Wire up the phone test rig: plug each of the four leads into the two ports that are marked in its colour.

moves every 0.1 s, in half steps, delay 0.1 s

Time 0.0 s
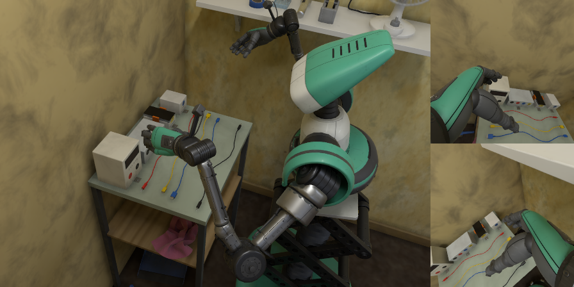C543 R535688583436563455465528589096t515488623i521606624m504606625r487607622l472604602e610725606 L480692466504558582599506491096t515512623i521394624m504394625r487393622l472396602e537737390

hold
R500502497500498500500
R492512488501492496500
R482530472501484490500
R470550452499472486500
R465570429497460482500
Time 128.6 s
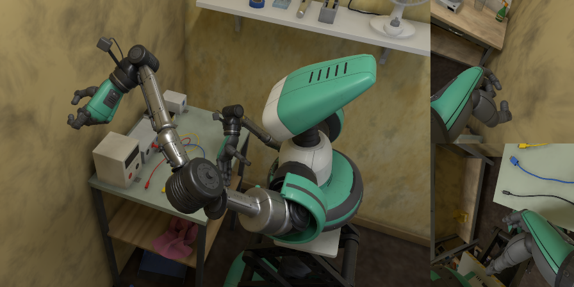C543 R534747479547525416438577488096t515488623i521606624m504606625r487607622l472604602e594767530 L423655438415546524505461592014t517473607i517433608m506456574r490460566l478461560e501656384

hold
hold
hold
R498498499502500501500
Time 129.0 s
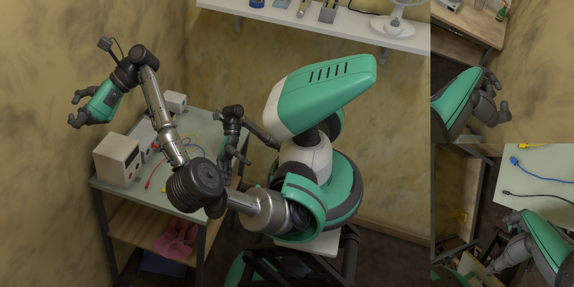C543 R534747479547525416438577488096t515488623i521606624m504606625r487607622l472604602e594767530 L423655439415546524505461592014t517473607i517433608m506456574r490460566l478461560e501656384

R491496498503500505500
R480494496507498511500e478492520
R467490493511498517500e465484533
R458486491518498523500e453476544
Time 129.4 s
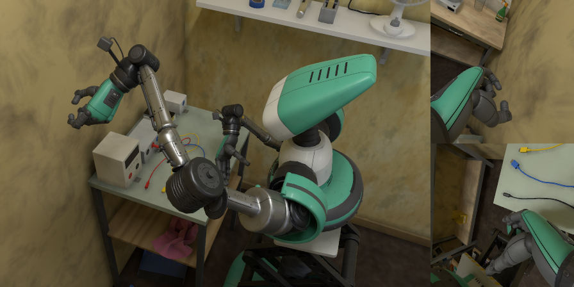C543 R532746479547529416435575490096t515488623i521606624m504606625r487607622l472604602e592767531 L423655438415546524505461592014t517473607i517433608m506456574r490460566l478461560e501656384

R448482490522498529500e446468549
R441480492524498533500e441458555
R437478494528498539500e440448559
R433478499529500543500e442438563
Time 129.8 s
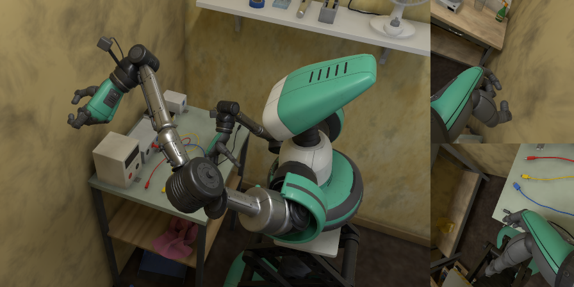C543 R521743477541549423422562498096t515488623i521606624m504606625r487607622l472604602e581760541 L423654438415546524505461592014t517473607i517433608m506456574r490460566l478461560e501656383

R429474503531500544500e447428563
R429472511531500544500e453422560
R431468517532502545500e461416556
R433468524531502544500e470418551
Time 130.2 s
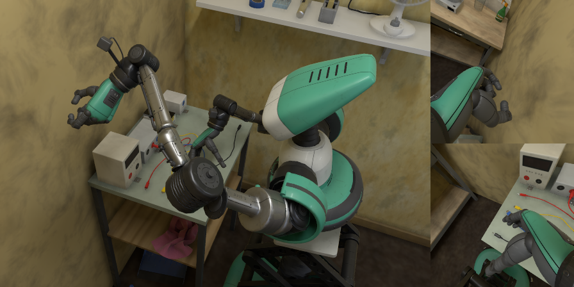C543 R506739478523574437407536508096t515488623i521606624m504606625r487607622l472604602e569746553 L423654439415546524505461592014t517473607i517433608m506456574r490460566l478461560e501656383

R437466528529502540500e480420546
R445466532527502536500e488426539
R453466531523502532500e494434532
R463470529519500527500e499446526
